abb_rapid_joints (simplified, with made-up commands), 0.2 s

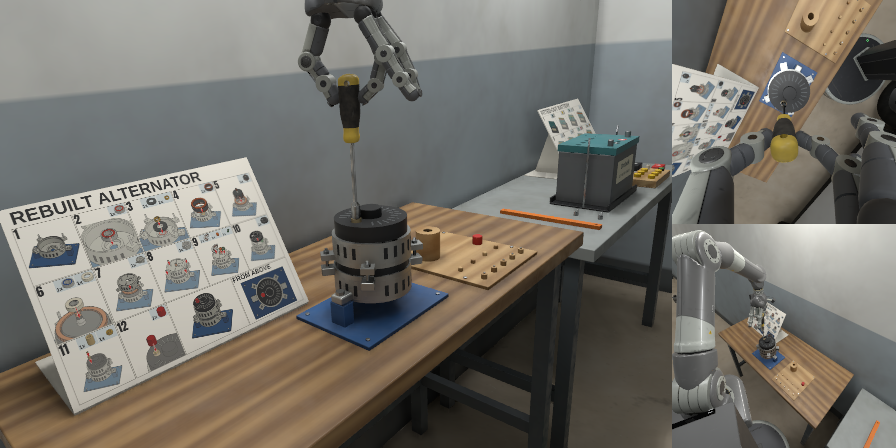R joints 18 38 -19 89 -4 66 163, 577 -311 379, -1 0 -100, -75 66 1, 25, tips 0 -25 175, 30 96 176, 0 23 177, -30 103 173. Torso joints 984. Base. Camera 900 428 433, -34 -88 -31, -92 38 -7
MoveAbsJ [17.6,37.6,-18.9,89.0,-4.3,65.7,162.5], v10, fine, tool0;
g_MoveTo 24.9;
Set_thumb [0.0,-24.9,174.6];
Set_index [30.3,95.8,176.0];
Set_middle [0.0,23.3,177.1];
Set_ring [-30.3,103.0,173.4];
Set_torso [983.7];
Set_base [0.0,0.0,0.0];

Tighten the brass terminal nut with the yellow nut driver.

MoveAbsJ [17.3,37.6,-19.4,89.0,-4.0,65.8,164.0], v10, fine, tool0;
g_MoveTo 10.3;
Set_thumb [0.0,5.6,160.4];
Set_index [30.3,95.8,175.9];
Set_middle [0.0,-22.9,150.9];
Set_ring [-30.3,108.0,170.0];
Set_base [0.1,0.0,0.0];
